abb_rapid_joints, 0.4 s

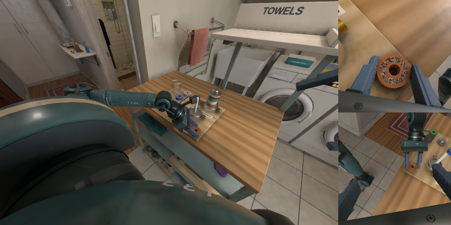R joints 78 34 -44 102 -58 90 -59, 380 -44 306, -26 74 -62, 77 55 34, 110. L joints 38 72 -53 127 -106 45 -5, 416 185 31, 40 -55 -73, -81 -59 0, 48. Torso joints 354. Base. Camera 91 56 438, 55 49 -68, 67 -74 0
T_ROB_R: MoveAbsJ [78.3,34.2,-43.7,102.0,-57.9,89.5,-58.8], vmax, fine, tool0;
T_ROB_R: g_MoveTo 110.0;
T_ROB_L: MoveAbsJ [38.2,72.1,-53.1,127.2,-105.7,44.9,-5.3], vmax, fine, tool0;
T_ROB_L: g_MoveTo 47.9;
Set_torso [354.5];
Set_base [0.0,0.0,0.0];

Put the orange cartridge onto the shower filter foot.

T_ROB_L: MoveAbsJ [44.6,73.1,-47.8,132.8,-108.3,54.2,11.9], vmax, fine, tool0;
T_ROB_L: g_MoveTo 42.5;
